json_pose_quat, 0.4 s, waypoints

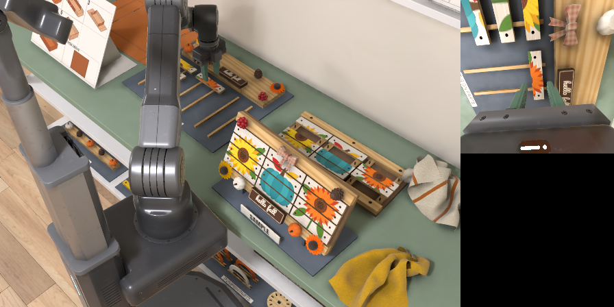R 521 436 62, 0 -1 -100, 99 10 0, 40. Base. Camera -300 -776 1229, 40 55 -73, 79 -61 -2
{"arm": {"position": [0.521, 0.436, 0.062], "rotation": [0.005, 0.670, 0.743, -0.002], "gripper": 0.040}, "base": [0.000, 0.000, 0.000]}

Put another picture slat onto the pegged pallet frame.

{"arm": {"position": [0.521, 0.434, 0.030], "rotation": [0.004, 0.669, 0.743, -0.002]}}
